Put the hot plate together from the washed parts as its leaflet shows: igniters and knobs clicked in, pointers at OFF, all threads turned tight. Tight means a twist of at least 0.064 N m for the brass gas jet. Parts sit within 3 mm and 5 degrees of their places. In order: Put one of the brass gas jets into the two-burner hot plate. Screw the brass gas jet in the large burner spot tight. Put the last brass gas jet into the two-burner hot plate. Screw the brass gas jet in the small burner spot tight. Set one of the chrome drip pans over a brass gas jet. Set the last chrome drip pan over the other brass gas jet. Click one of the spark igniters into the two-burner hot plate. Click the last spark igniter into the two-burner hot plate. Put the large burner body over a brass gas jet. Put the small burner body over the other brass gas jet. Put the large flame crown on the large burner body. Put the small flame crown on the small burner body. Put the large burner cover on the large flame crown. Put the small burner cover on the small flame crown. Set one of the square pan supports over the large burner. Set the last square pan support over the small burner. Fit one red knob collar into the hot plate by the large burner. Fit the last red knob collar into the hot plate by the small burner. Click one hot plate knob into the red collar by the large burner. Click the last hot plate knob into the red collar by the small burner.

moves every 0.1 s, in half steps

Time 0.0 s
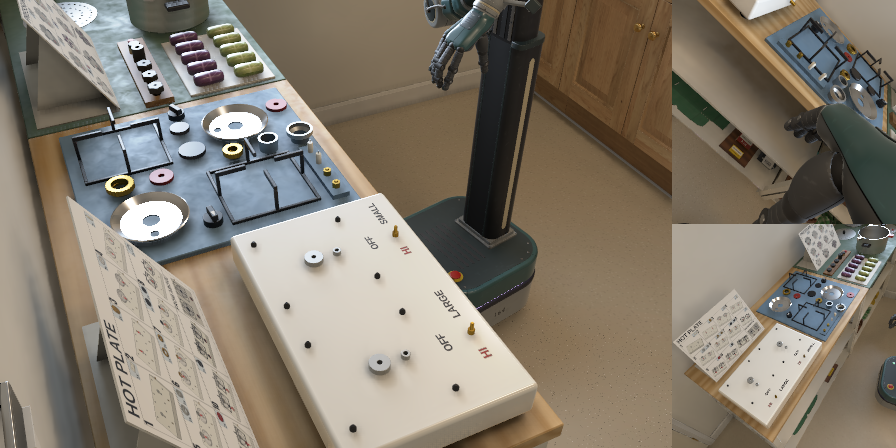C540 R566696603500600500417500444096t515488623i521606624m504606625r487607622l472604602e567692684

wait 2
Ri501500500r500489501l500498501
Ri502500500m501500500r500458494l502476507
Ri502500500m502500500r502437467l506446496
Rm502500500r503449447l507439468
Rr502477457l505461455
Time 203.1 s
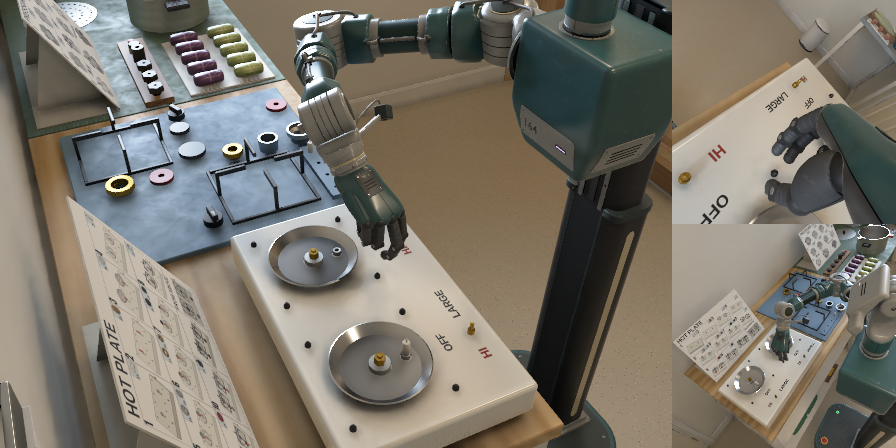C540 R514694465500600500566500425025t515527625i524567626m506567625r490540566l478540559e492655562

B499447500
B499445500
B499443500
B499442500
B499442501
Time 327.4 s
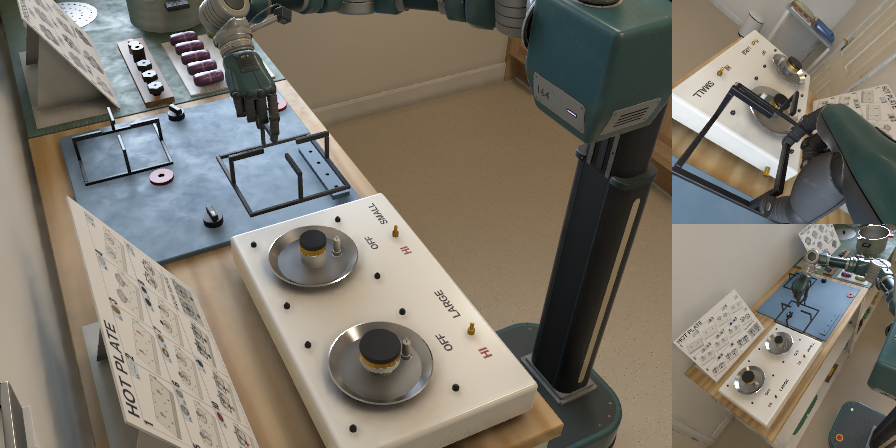C540 R467676520508598482540481410038t514511624i515583626m506545563r490543556l478542551e509647605

R550484389e476500453
R549492387e477502449
R549494387e477504444
R549494387e477504436
R551494386e480504433
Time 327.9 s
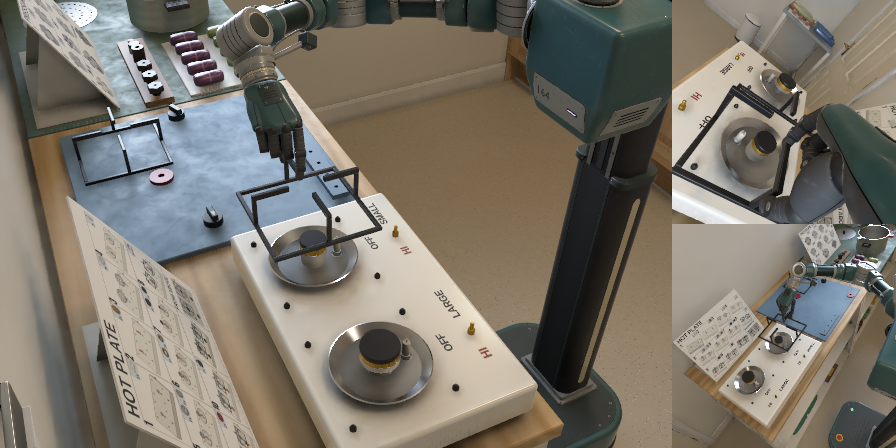C540 R480674490508598482540480410038t515511624i515582626m506545563r490543556l478542551e503647591

R551496386e479498425
R549496387e483496421
R547496388e487500416
R549496387e491500408
R549496387e495496409
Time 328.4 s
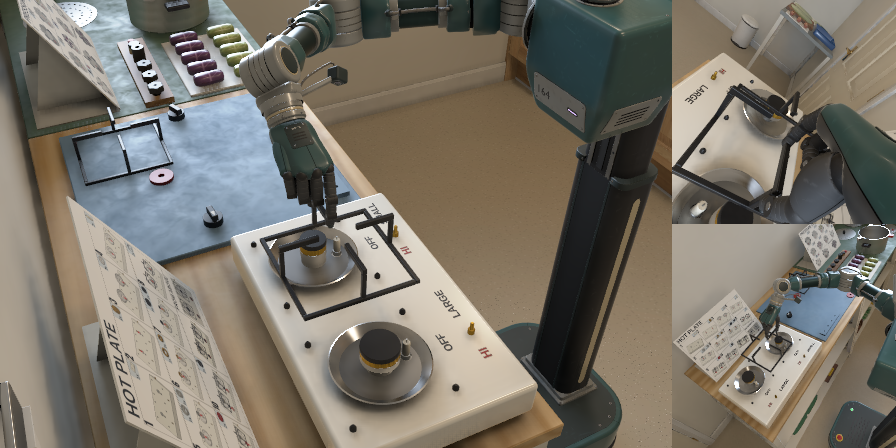C540 R493674460508598482540480410038t515511624i515582626m506545563r490543556l478542551e499646569

R549498387e501494407
R548500390e507498401
R547506394t505537491e513500405
R542526408e516512415
R533540428e517522431
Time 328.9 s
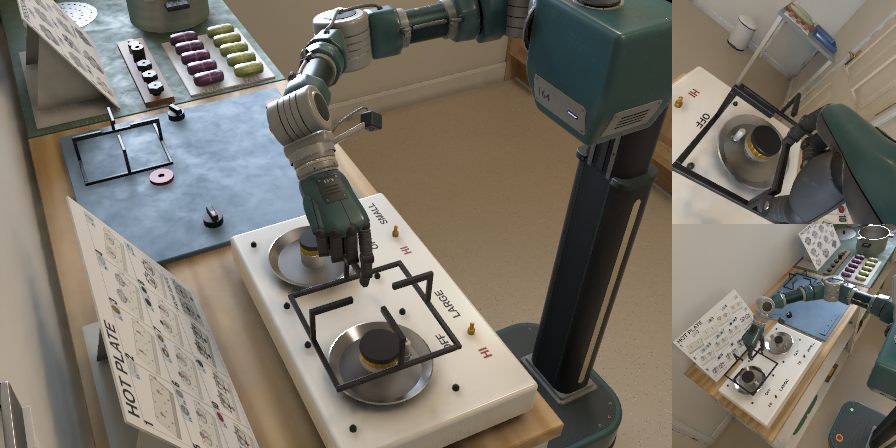C540 R503677435508598482540480410038t516511624i515582626m506545563r490543556l478542551e502645544

R520542453e514524453
R513536475e510522478
R506518492e504514492
Re501508497
Rt501537491
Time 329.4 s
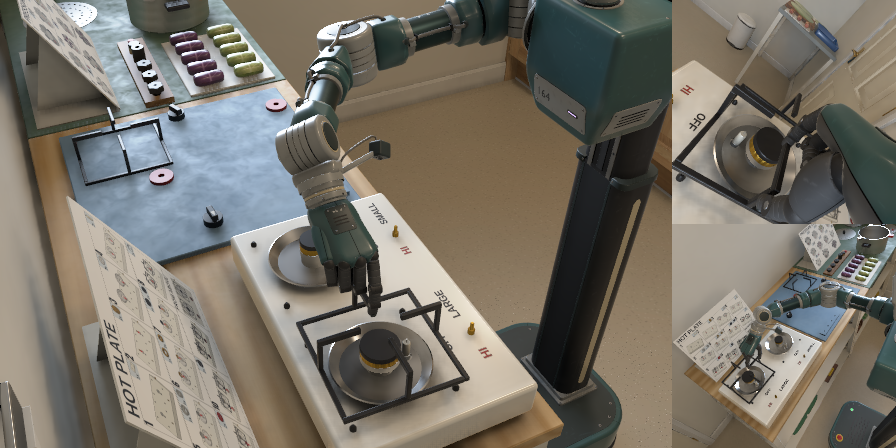C540 R506685428508598482540480410038t517511624i515582626m506545563r490543556l478542551e504649538

R503498501
hold
R502500499497498499500
R503502501497496499500
R503508501497496499500
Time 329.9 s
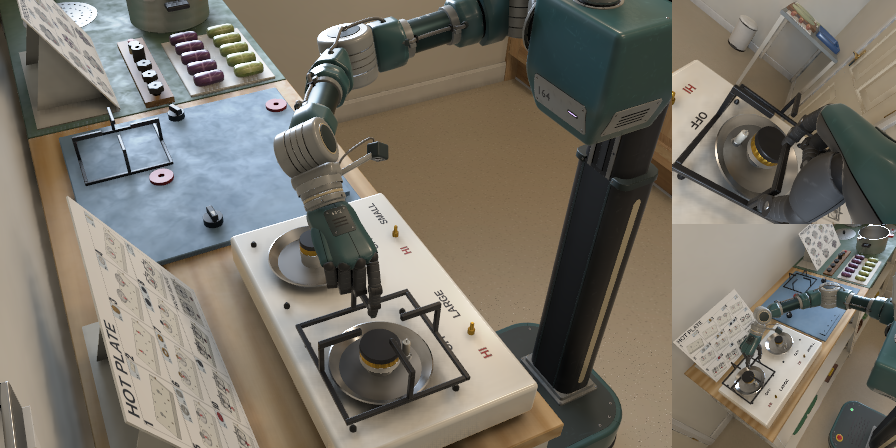C540 R506686428509598481541479411038t516511624i515582626m506545563r490543556l478542551e504650538

R501512502498496501500
R502520499498496501500
R502524499
R504522501
R503514501
